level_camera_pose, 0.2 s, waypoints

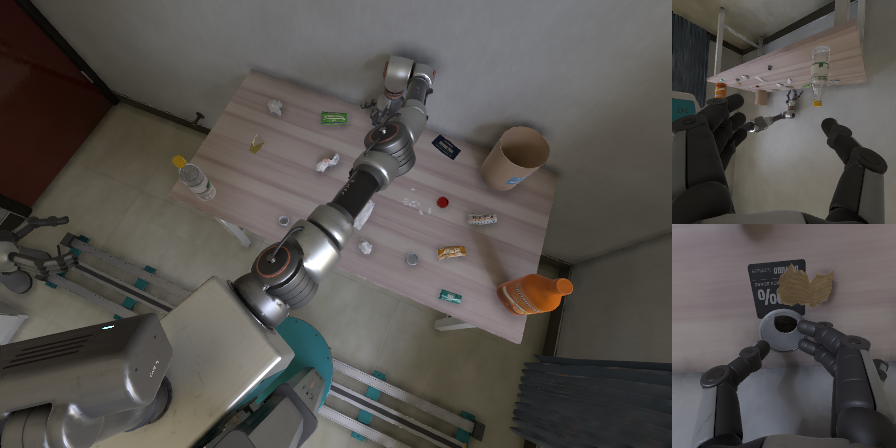R 175 974 735, 1 100 0, -92 0 40, 32, tips 0 -26 145, 23 24 146, 0 24 146, -23 103 129. L -651 739 226, 79 48 38, -43 0 90, 89, tips 0 54 145, 23 -53 146, 0 -53 147, -23 -53 147. Base. Camera 1005, -1 94 34, 100 1 0
R544743434501600500408500540032t500500500i500500500m500500500r500500500 L337685307579548538457500590089t500500500i500500500m500500500r500500500 B500500500

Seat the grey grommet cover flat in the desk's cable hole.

R544744434500600500408500540029t500503500i500497500m500497500r500499500 L337685307579548538457500590090t500501500
